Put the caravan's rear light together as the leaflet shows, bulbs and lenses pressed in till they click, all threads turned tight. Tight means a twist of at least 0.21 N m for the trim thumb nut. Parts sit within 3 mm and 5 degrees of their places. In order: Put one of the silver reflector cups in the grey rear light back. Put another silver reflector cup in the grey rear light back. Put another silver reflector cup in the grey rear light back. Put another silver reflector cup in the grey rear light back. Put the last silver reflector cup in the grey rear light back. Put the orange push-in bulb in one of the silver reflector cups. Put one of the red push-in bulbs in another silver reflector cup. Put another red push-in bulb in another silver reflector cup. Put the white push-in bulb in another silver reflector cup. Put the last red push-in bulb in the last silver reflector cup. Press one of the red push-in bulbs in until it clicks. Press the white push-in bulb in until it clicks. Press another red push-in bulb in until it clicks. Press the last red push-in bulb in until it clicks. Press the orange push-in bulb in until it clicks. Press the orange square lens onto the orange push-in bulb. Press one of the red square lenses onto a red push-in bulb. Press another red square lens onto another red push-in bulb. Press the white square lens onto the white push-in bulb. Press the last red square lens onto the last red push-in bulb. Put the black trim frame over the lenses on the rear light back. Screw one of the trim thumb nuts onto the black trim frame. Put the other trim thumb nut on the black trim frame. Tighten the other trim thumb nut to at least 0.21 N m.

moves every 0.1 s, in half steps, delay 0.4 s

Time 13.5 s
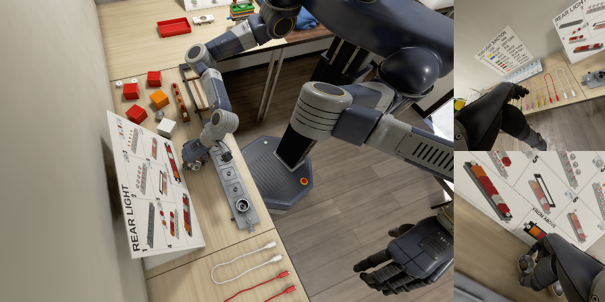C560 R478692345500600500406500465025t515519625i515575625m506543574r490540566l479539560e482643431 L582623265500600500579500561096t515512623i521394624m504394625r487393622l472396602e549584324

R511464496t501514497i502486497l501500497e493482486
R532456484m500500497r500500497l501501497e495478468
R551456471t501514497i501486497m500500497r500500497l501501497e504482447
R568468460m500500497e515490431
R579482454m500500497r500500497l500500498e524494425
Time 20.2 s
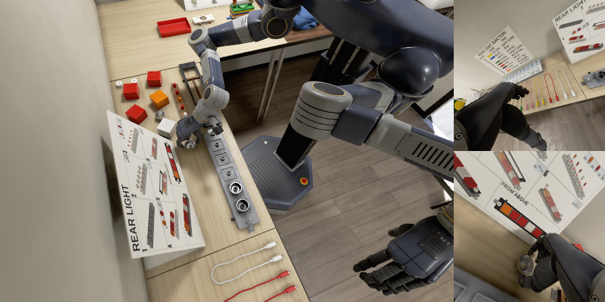C560 R471691369500600500406500465030t515515624i515578625m506543574r490540566l478539560e483643456 L582623265500600500579500561096t515512623i521394624m504394625r487393622l472396602e549584324

R502496499t501507499i501493499m500500498r500500498l500500498
R506478498t501513497i501488497m500500497r500500497l501500497
R514460491t501514497i502487497m500500497r500500497
R537456474t500515497i501485497m500500497r500500497l501501497
R560460454m500500497r500500497
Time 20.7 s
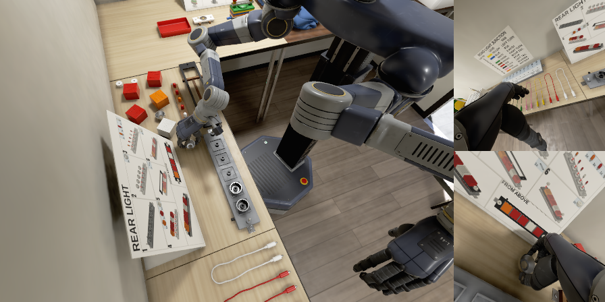C560 R471692369500600500406500465023t515520625i515574625m506543574r490540566l478539559e482643456 L582623265500600500579500561096t515512623i521394624m504394625r487393622l472396602e549584325

R575470443m500500497r500500497l501500498e493496407
R582484438t501514497m500500497r500500497l500500498e499496400
R582494438e511500398
R582500438m500500497r500501497l500500498e522504398
R580502439e531506403
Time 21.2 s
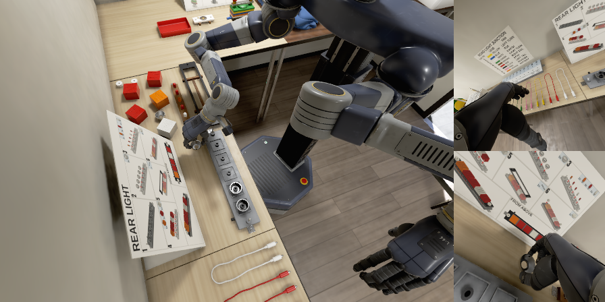C560 R481683361500600500406500465021t515522624i515572625m506543569r490540561l479540555e480642447 L582623265500600500579500561096t515512623i521394624m504394625r487393622l472396602e549584325

R574506445m500500497l500501498e533504415
R558510460
R539514473m500501499r499501499
R519508487
R506502498
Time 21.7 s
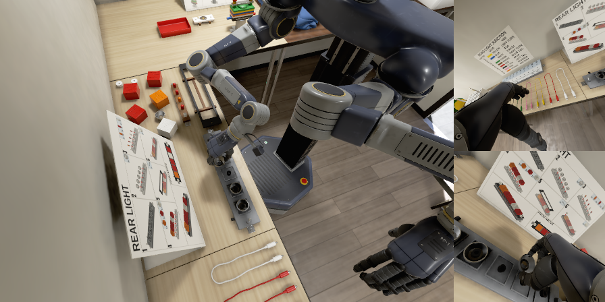C560 R502682344500600500406500465021t515522624i514572625m506543565r490541557l479540552e484642420 L582623265500600500579500561096t515512623i521394624m504394625r487393622l472396602e549584325

R501500502m500501499r500502499l500501500
hold
hold
hold
hold
R500498504
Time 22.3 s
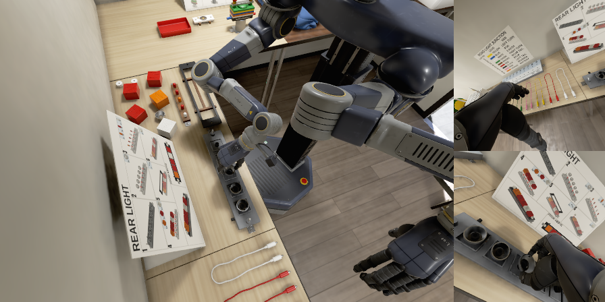C560 R510685338500600500406500465022t515522624i514572625m506545563r490543556l478541551e489643410 L582623265500600500579500561096t515512623i521394624m504394625r487393622l472396602e549584325

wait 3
R501506502
R501512502
R501512502
R501510502t500514497i503486497
R501506502
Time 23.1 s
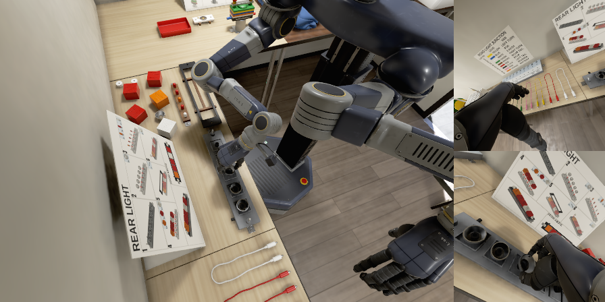C560 R509684338500600500406500465022t515522624i514572625m506545562r490543556l478542551e489643411 L582623265500600500579500561096t515512623i521394624m504394625r487393622l472396602e549584325

R501502502
hold
hold
R501504502
R501510502t501511498i501489498
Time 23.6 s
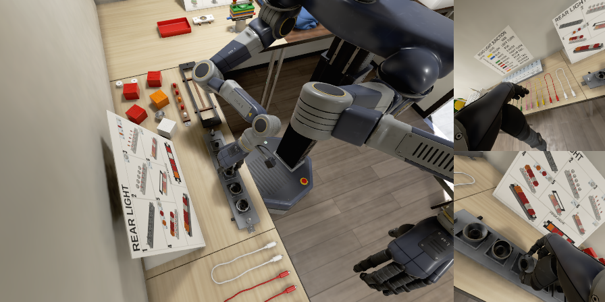C560 R509687338500600500406500465022t515522624i516572625m506545562r490543556l478542551e489644411 L582623265500600500579500561096t515512623i521394624m504394625r487393622l472396602e549584325

R501510502t500504499i500496499
R501504502t500499500i500501500
Rt500498500i500502500
R501500502t500497500i500503500
Rt500496500i500504500
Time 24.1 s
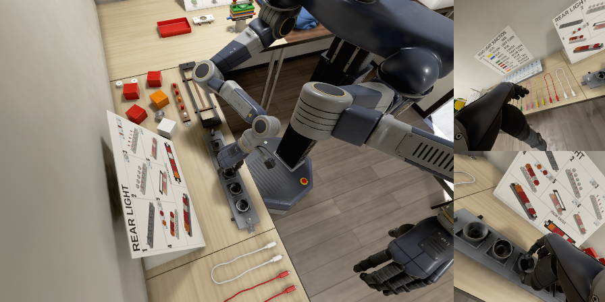C560 R509689338500600500406500465022t514522624i516573625m506545562r490543556l478542551e490645411 L582623265500600500579500561096t515512623i521394624m504394625r487393622l472396602e549584325

R501496502t501492500i500507500m500499505r500498504l501498502
R500478504m500498507r500499503l500499503e494486496
R496460508i499503500m500499508r500498506l501498505e489480498
R474456527m500500506r500499504l500500504e479482523
R452462548t500502500m500500505r500499506l501499505e468486552
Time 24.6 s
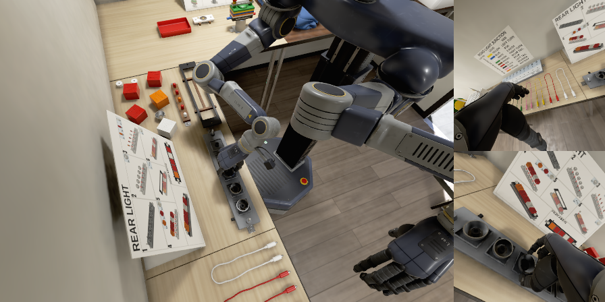C560 R509690338500600500406500465028t514518624i516577625m506545562r490543556l478542551e490645412 L582623265500600500579500561096t515512623i521394624m504394625r487393622l472396602e549584325

R434472563t500507500i500495500m500500502e464490577
R427484569t500503500i500497500m500500502e469494590
R426492570t500505500i500494500m499500500e478496596
R427494569t500498500i500501500m500500501e484494600
R427496569t500498500e492494599
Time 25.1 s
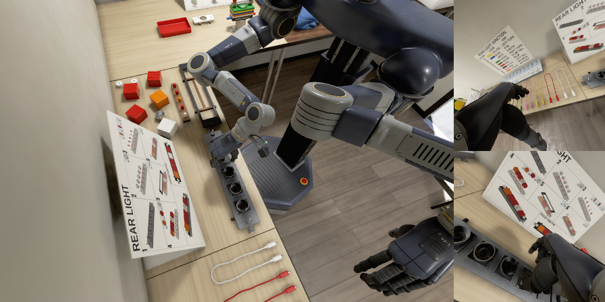C560 R502680345500600500406499465035t515513624i515582625m506543573r490541564l479539558e485642417 L582623265500600500579500561096t515512623i521394624m504394625r487393622l472396602e549584324

R426498570e500492598
R426498570e507490595
R427500569e514490591
R427500567e518490585
R425498568e523488579
